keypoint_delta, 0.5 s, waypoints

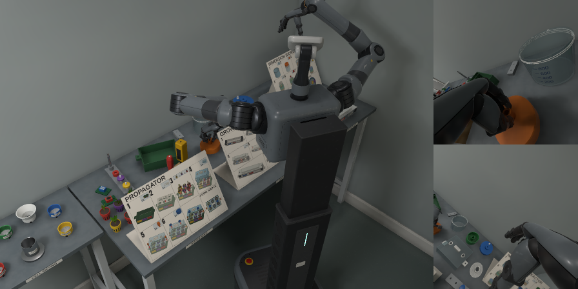R 349 796 1805, 0 100 0, -74 0 67, 96, tips 17 -13 122, 29 106 123, 6 107 125, -18 107 121. L -55 1302 1616, -1 100 0, 99 1 -17, 14, tips 16 -30 123, 25 -60 125, 6 -61 125, -13 -40 63. Base. Camera 1366, -1 64 77, 100 1 0

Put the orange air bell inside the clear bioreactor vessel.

R500500500 L501486500486499502513499497t503481494i499512496m500508496r500500496 B500500500
